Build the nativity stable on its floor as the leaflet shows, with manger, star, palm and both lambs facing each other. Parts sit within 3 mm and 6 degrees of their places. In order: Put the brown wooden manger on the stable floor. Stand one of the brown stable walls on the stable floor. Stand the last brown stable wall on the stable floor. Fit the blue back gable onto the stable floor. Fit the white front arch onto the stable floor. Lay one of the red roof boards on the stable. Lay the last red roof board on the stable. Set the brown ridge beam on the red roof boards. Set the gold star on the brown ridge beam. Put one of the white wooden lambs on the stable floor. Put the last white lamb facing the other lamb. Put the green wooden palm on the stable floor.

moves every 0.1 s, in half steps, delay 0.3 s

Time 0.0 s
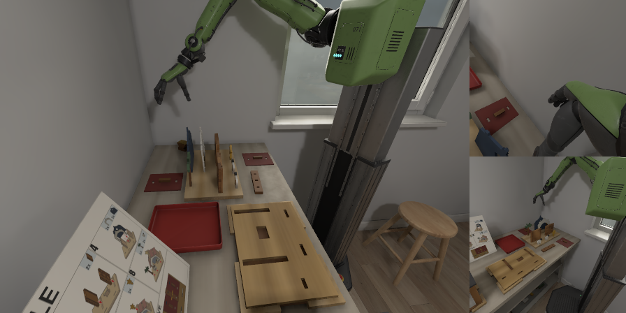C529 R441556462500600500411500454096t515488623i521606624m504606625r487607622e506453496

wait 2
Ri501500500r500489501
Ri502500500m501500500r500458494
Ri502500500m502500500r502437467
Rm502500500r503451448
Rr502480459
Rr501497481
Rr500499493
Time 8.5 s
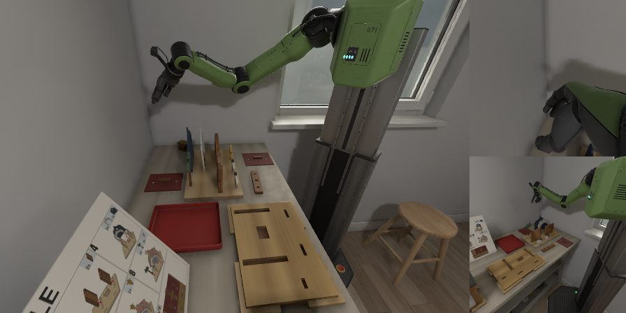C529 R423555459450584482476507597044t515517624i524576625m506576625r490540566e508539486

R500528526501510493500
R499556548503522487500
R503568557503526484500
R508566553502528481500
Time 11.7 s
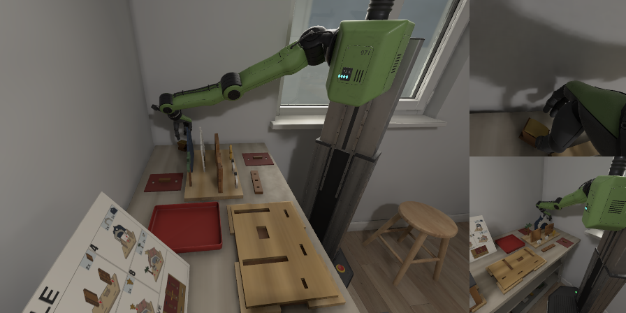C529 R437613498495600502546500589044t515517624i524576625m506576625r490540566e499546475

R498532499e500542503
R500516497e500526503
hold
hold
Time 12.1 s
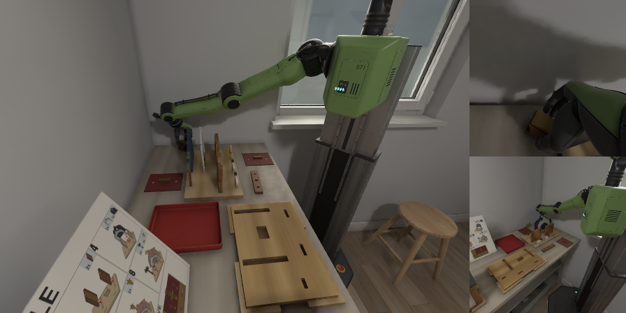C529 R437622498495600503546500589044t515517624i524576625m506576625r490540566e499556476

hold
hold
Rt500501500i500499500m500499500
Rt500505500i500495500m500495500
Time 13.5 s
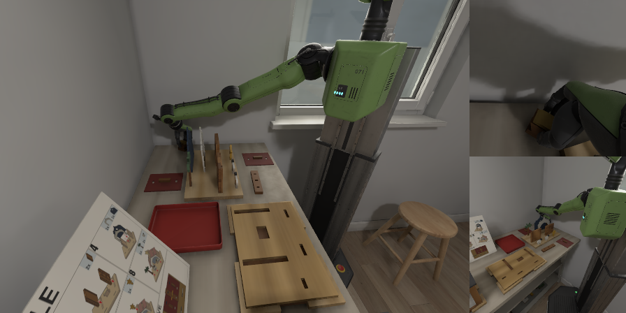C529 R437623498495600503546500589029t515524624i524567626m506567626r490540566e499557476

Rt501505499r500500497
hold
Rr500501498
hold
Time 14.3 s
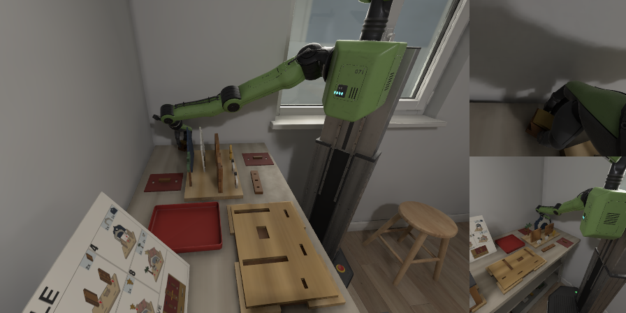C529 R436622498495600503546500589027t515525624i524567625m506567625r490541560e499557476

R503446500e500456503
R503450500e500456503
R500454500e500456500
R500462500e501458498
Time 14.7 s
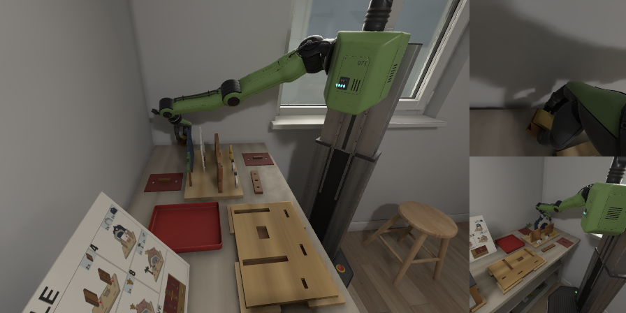C529 R437613498495600503546500589027t515525624i524567625m506567625r490541560e499548476

R501474498e500464497
hold
hold
hold
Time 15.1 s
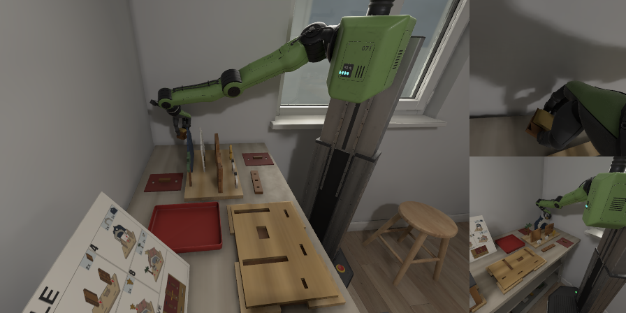C529 R437605498495600503546500589027t515525624i524567625m506567625r490541560e499539476

R499498502
hold
R495496493500494503500
R483490473502482507500
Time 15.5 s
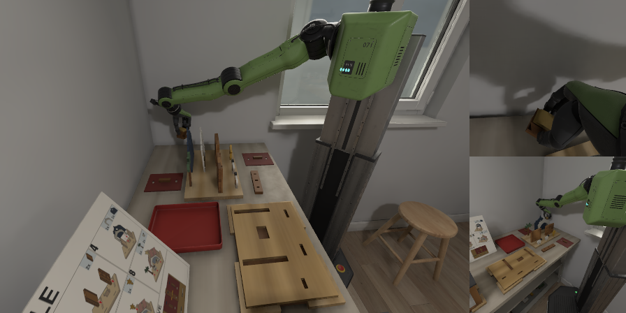C529 R437605498495600503546500589027t515525624i524567625m506567625r490541560e499539476

R478486454504472511500
R482482446504468514500
R489480444501468514500
R494478444500468513500
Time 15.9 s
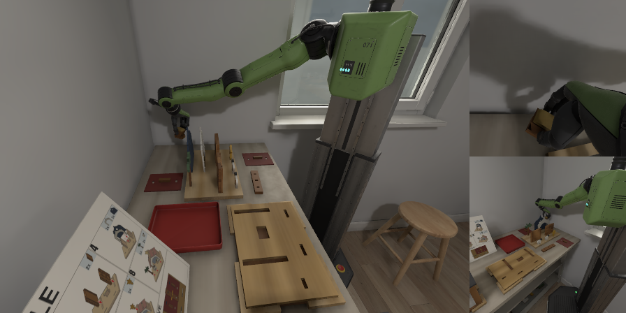C529 R433603493490599503535501594027t515525624i524567625m506567625r490541560e502543477

R498476442500468513500
R504470441500468513500
R508464442500468513500
R510458444500468513500
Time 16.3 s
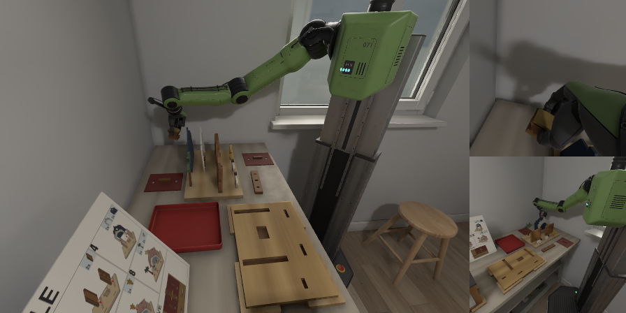C529 R432598481479598501512502599027t515525624i524567625m506567625r490541560e508550481

R511452445499468514500
R514448447499468514500
R519448448499468514500
R524452448499468514500
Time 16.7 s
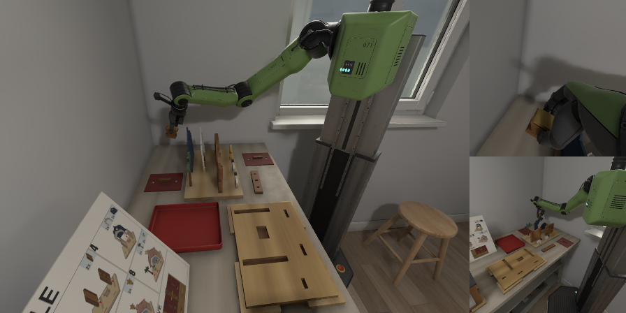C529 R434589469470595494487502599027t515525624i524567625m506567625r490541560e513554486

R533458447499468514500
R547466445497468513500
R558474444497468510500
R569482443495468509500
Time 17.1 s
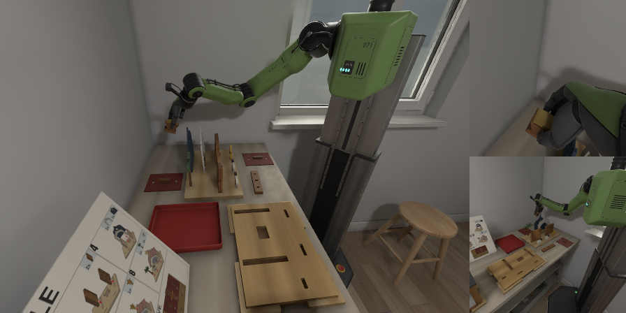C529 R439578457462591486464499593027t515525624i524567625m506567625r490541560e516556492

R565488452495472506500
R538494472497484503500
hold
hold
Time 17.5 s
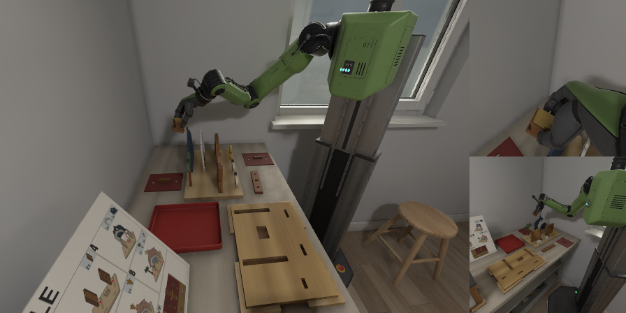C529 R452574446460588474443498582027t515525624i524567625m506567625r490541560e522559497

hold
hold
hold
B500500504
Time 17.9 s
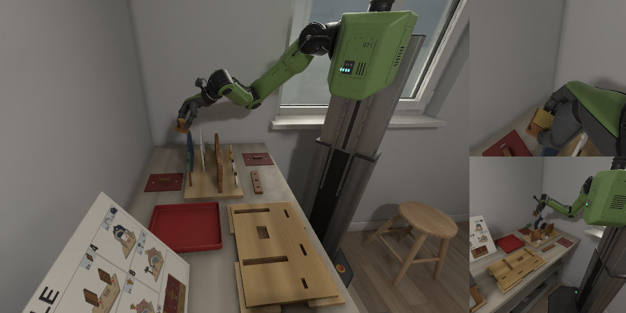C529 R453574445461588473442499581027t515525624i524567625m506567625r490541560e523559497

B500500512
R500500500 B500500522
B500500532
R501498496 B500500542
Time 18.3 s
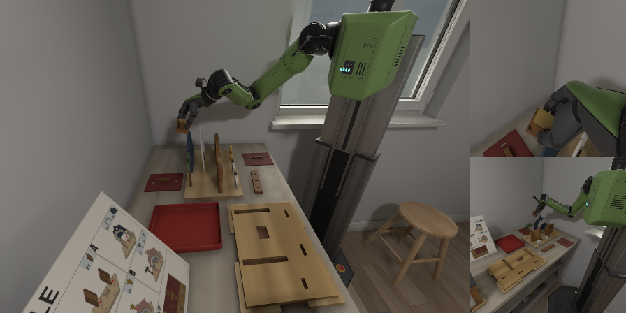C529 R454574443461588472441499580027t515525624i524567625m506567625r490541560e522559495

B500500551
R501500498500500500500 B500500558
R501500498 B500500565
B500500570
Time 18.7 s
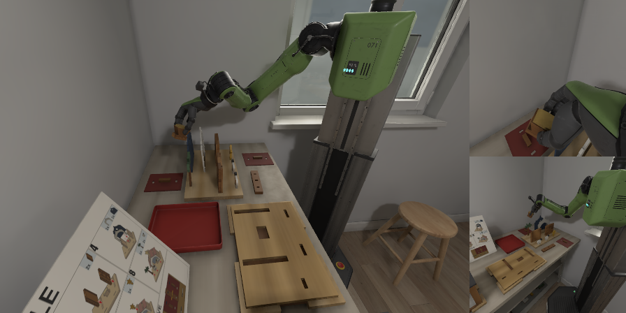C529 R456573423465588468431499573027t515525624i524567625m506567625r490541560e517560483

B500500575
B500500578
B500500581
B500500581
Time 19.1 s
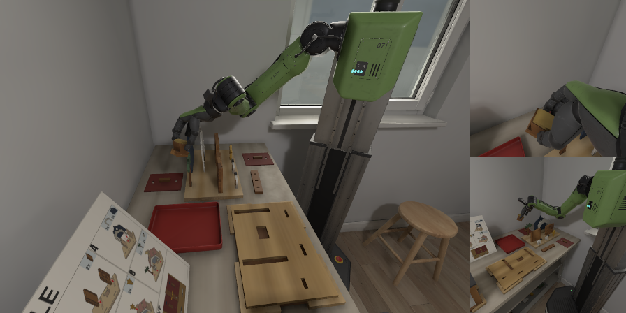C529 R465574390472588461418499557027t515525624i524567625m506567625r490541560e512560462

B500500581
B500500578
B500500576
B500500571
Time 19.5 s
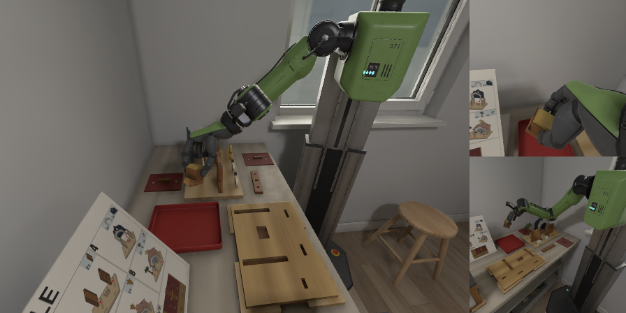C529 R483574356482588456407499536027t515525624i524567625m506567625r490541560e512560437

B500500566
B500500559
B500500552
B500500544
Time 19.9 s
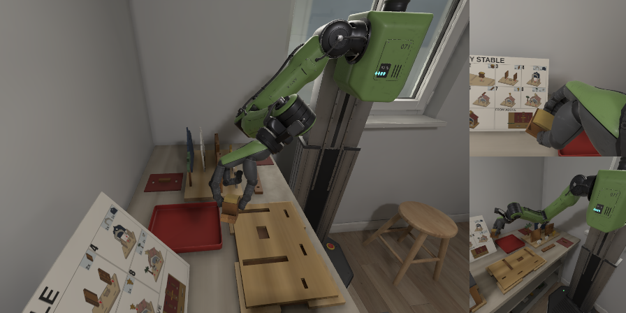C529 R507573329492588453401499515027t515525624i524567625m506567625r490541560e518560415

B500500534
R499500502 B500500524
B500500514
R499500502
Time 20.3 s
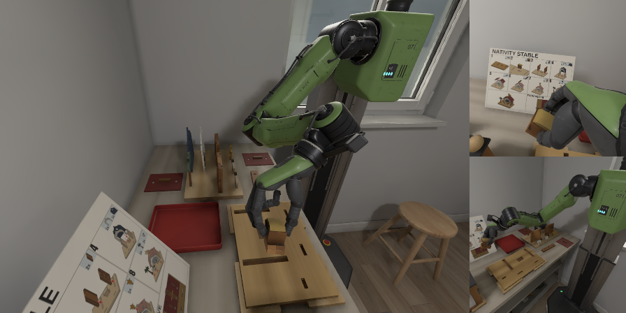C529 R524573315499588452400499501027t515525624i524567625m506567625r490541560e523560402

hold
hold
hold
R499528530503494505500
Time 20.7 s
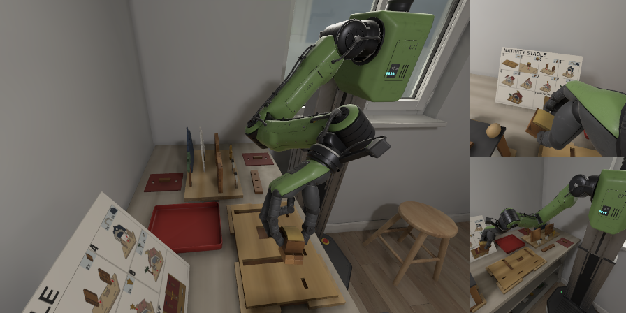C529 R528574313500588452400499499027t515525624i524567625m506567625r490541560e524559399

R495558563510486510500
R496570581515484510500
R499568584519484508500
R501570581523488506500
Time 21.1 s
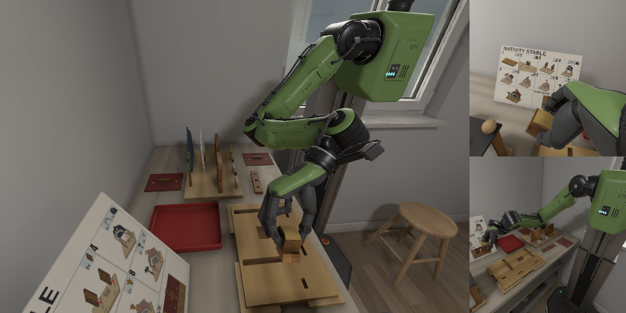C529 R527580320498589455400495494027t515525624i524567625m506567625r490541560e521559407

R504574578529494503500
R505576576530500498500
R504576575528504497500
R501570575524504496500
